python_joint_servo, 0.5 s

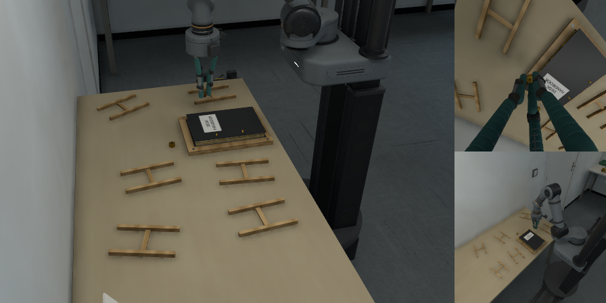R joints -48 61 22 130 -9 32 -101, 442 53 95, 1 -1 -100, -99 17 -1, 16. Torso joints 748. Base. Camera 686 1379 814, -19 -79 -58, -97 24 0
arm.servo_j([-0.842, 1.063, 0.383, 2.265, -0.157, 0.558, -1.754])
arm.gripper.move(0.016)
torso.move(0.748)
base.move(0.000, 0.000, 0.000)

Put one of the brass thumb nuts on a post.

arm.servo_j([-0.901, 0.885, 0.089, 2.306, -0.235, 0.869, -2.303])
arm.gripper.move(0.007)
